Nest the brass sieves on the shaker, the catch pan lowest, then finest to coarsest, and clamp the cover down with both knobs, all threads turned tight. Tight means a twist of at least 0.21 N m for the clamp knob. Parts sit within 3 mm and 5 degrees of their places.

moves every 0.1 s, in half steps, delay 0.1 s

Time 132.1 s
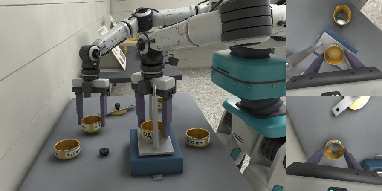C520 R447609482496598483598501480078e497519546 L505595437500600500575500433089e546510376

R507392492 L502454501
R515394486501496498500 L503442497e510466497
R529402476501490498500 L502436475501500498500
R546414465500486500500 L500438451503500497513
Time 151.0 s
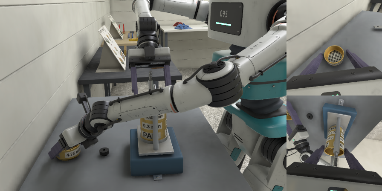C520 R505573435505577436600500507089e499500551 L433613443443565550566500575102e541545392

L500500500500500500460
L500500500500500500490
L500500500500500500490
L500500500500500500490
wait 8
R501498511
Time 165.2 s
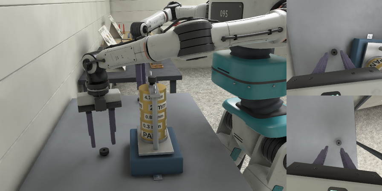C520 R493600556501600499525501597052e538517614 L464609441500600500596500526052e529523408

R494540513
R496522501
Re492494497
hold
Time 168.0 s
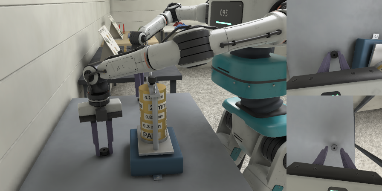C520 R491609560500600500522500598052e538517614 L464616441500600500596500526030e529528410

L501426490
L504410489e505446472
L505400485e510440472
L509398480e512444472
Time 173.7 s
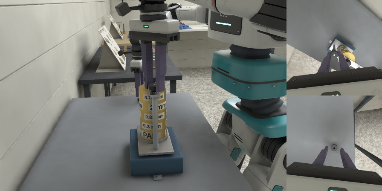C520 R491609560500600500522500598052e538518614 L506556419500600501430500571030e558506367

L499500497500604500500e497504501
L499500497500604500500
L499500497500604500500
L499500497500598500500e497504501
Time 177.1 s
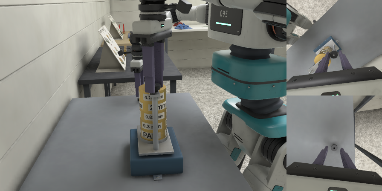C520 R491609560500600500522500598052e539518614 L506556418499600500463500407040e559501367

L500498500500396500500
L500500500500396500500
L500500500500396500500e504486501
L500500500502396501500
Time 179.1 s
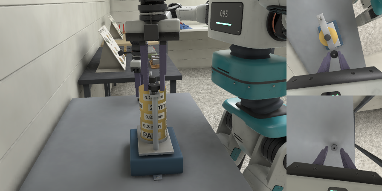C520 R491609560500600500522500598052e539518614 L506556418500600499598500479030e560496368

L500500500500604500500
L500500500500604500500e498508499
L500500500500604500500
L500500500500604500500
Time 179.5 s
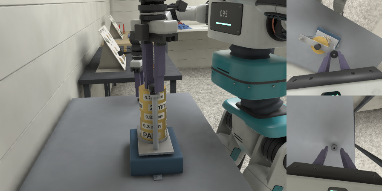C520 R491609560500600500522500598052e539518614 L505556418500600499554500416030e560498367

L501500498500602500500
L501500498500602500500e498506499
L501500498500604500500
L501500498500604500500
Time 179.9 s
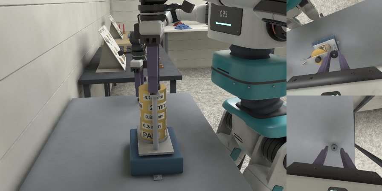C520 R491609560500600500522500598052e539518614 L505556419499600500487500401030e559501367

L501500496500604500500
L499500496500604500500e501506498
L499500496500602500500
L499500496500602500500
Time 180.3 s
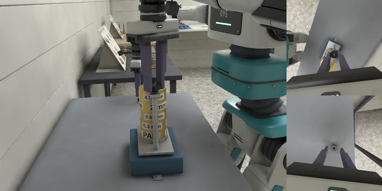C520 R491609560500600500522500598052e539518614 L506556419499600500414500449030e558503367

L499500496500604500500e501506498
L499500496500604500500
L498500495500602500500
L498500495500602500500
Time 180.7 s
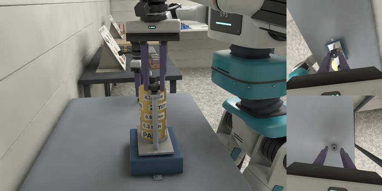C520 R491609560500600500522500598052e538518614 L506556419500600501403500526030e558505367

L498500495500604500500e497504501
L498500495499604502500
L497500497499602502500
L495500496500602500500
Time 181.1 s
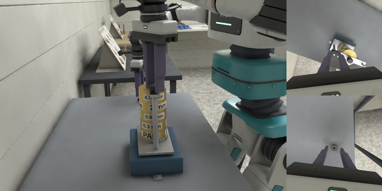C520 R491609560500600500522500598052e538518614 L506556419500600501452499587030e558507367

L495500496499604502500e497504501
L495500496499604502500
L496500499499596502500
L496500499499558502500
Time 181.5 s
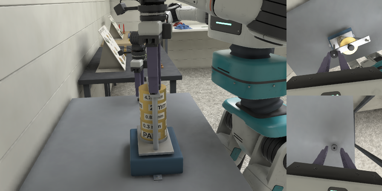C520 R491609560500600500522500598052e538518614 L506556419501600500529499596030e557508367

hold
hold
L496500499500500500500
hold
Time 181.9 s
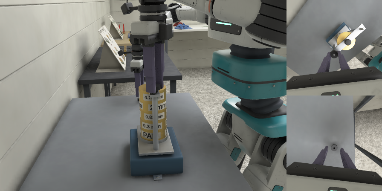C520 R491609560500600500522500598052e538518614 L506556418501600500553500585030e556509367

hold
L496500499499498502510
hold
hold
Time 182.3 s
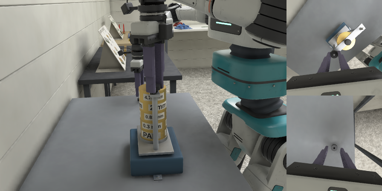C520 R491609560500600500522500598052e538518614 L506556418501600500553500585030e556509367

hold
L500500500500492500500
L500500500500456500500e502488501
L500500500500416500500
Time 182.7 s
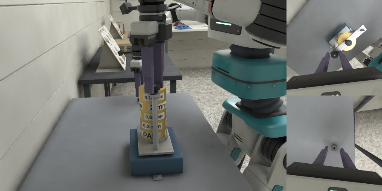C520 R491609560500600500522500598052e538518614 L505556418501600500546500589040e556509367

L499500502500398500500
L500500500500396500500
L500500500500396500500e505490498
L500500500500396500500
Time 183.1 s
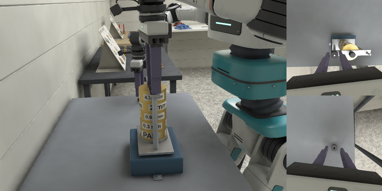C520 R491609560500600500522500598052e539518614 L505556418501600500481500598040e557507367

L500500500500396500500
L500500500500396500500
L500500500500396500500e504488499
L500500500500396500500
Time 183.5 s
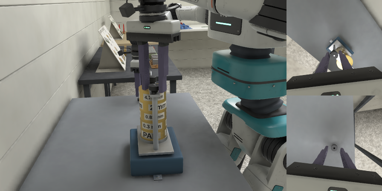C520 R491609560500600500522500598052e538518614 L505556418500600501411500546040e558506367

L500500500500396500500
L500500500500396500500
L500500500500396500500e504486499
L500500500500396500500
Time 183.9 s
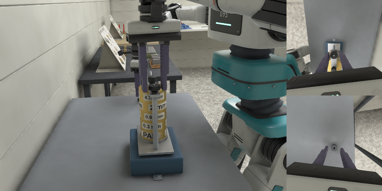C520 R491609560500600500522500598052e539518614 L505556418499600500405500468040e558504366

L500500500500396500500
L500500500500396500500
L500498500500396500500e501486503
L499500502501396498500
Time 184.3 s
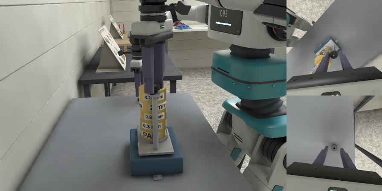C520 R491609560500600500522500598052e538518614 L505556418499600500458499409040e559502367

L500500500501396498500
L500500500500396500500
L500500500500396500500e504486501
L500500500500396500500
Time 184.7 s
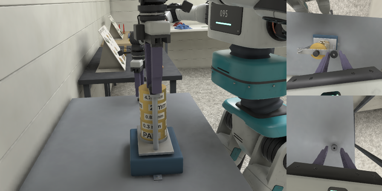C520 R491609560500600500522500598052e538518614 L505556418500600499526500404040e559500367

L500500500500396500500
L502500501500396500500e504488501
L500500500500396500500
L500500500500402500500
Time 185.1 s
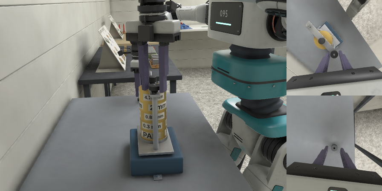C520 R491609560500600500522500598052e538518614 L505556418500600499592499461040e560497367

L500500500500440500500
hold
L500500500500498500500
L500500500500500500460
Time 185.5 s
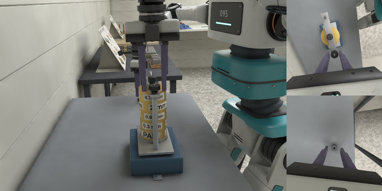C520 R491609560500600500522500598052e538518614 L505556418501600499600499497040e560496368

hold
hold
hold
hold
hold
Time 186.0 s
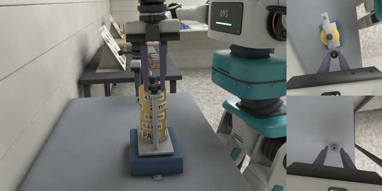C520 R491609560500600500522500598052e538518614 L506556418501600499600499497030e560496368

L498500499501506503500
L498500499501544503500
L498500499500586500500e498506499
L498500499500602500500
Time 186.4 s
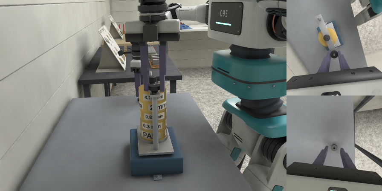C520 R491609560500600500522500598052e539518614 L506556418500600500596499473030e560497367

L498500499500604500500
L500500500500604500500e501508496
L500500500500604500500
L501500498500604500500
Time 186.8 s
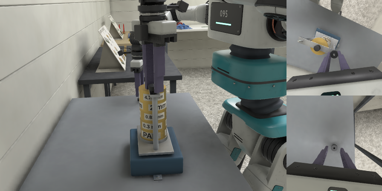C520 R491609560500600500522500598052e539518614 L505556418500600499556499417030e559498367

L501500498500604500500e498508499
L501500498500604500500
L501500498502604501500
L501500498500604500500e501506498
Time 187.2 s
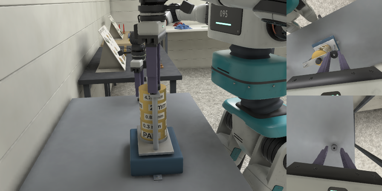C520 R491609560500600500522500598052e539518614 L505556419500600499470499405030e559501367

L499500497500604500500
L499500496500604500500
L499500496500604500500
L499500496500604500500e497504501
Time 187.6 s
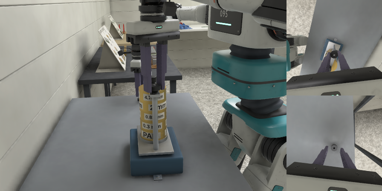C520 R491609560500600500522500598052e539518614 L506556419499600500415499447030e558503367

L499500496500604500500
L499500496500604500500
L498500495500604500500
L498500495500604500500e497506501
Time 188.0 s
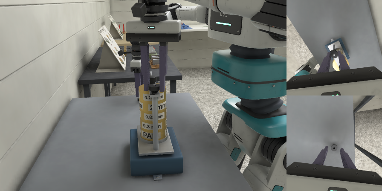C520 R491609560500600500522500598052e539518614 L506556419499600501406499534030e558505366

L498500495498604499500
L497500497498604499500
L497500497500604500500e497504501
L497500497500604500500
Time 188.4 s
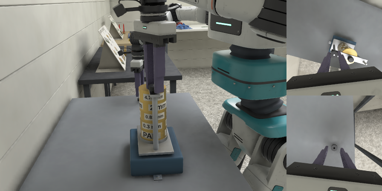C520 R491609560500600500522500598052e539518614 L506556419500600501460499592030e557507367

L497500497498604499500
L497500497500604500500
L497500497499596502500e497504501
L496500499499560502500
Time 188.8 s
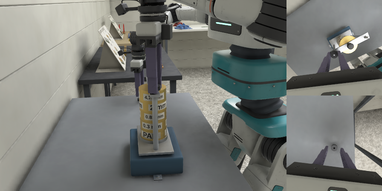C520 R491609560500600500522500598052e539518614 L506556419501600501537499593030e557509367

hold
L496500499
hold
L496500499499500502510
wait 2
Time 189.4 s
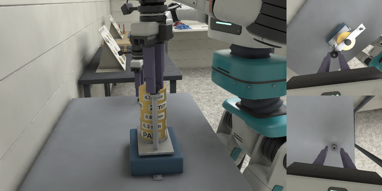C520 R491609560500600500522500598052e538518614 L506556419501600500553499585030e557509367

hold
L500500500500492500500
L500500500500454500500
L500500500500414500500e502490501
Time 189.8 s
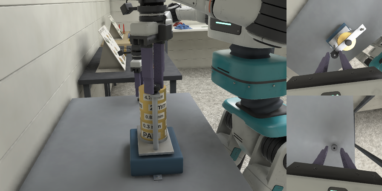C520 R491609560500600500522500598052e538518614 L505556418500600500553500585040e557509367

L500500500500398500500
L500500500500396500500
L500500500500396500500
L500500500500396500500e502488501
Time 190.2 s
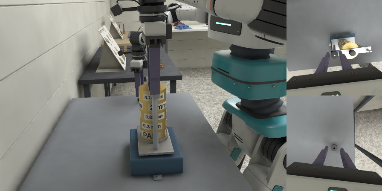C520 R491609560500600500522500598052e539518614 L505556418500600500481500598040e557508367

L500500500500396500500
L500500500500396500500
L500500500500396500500
L500500500500396500500e502488501
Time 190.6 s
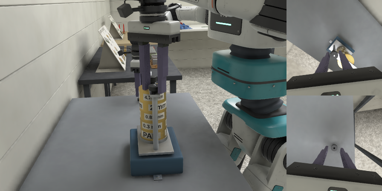C520 R491609560500600500522500598052e539518614 L505556418500600500422499563040e558506367

L500500500500396500500
L500500500500396500500
L500500500501396498500e502492501
L500500500501396498500
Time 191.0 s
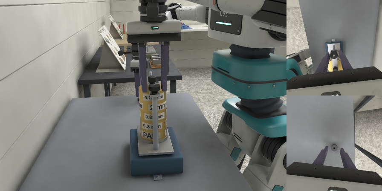C520 R491609560500600500522500598052e538518614 L505556418499600500401499487040e558504366

L500500500500396500500
L502500501500396500500e504484501
L500500500500396500500
L499498502500396500500
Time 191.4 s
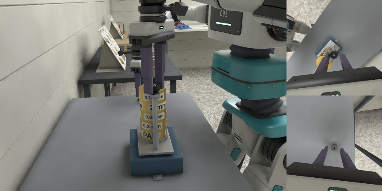C520 R491609560500600500522500598052e539518614 L506557418500600500449500414040e559502367

L500500500500396500500
L500500500500396500500
L500500500500396500500e504486501
L500500500500396500500
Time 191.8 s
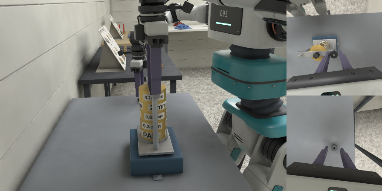C520 R491609560500600500522500598052e539518614 L505556418500600499516500401040e559500367

L500500500500396500500
L500500500500396500500e504486501
L500500500500396500500
L500500500502402501500
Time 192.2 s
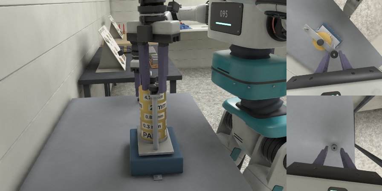C520 R491609560500600500522500598052e539518614 L505557418500600499588499452040e560497367

L500500500502440501500
L500500500500480500500
hold
L500500500500502500460
